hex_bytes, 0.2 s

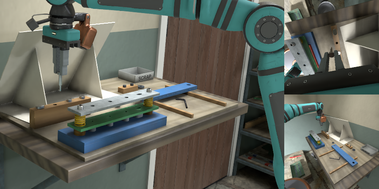R -211 314 1214, 0 100 0, -74 0 67, 17. Base. Camera 493, 2 29 96, 100 -7 0

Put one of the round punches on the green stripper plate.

81A5A87838057FE7AFFFF800800800
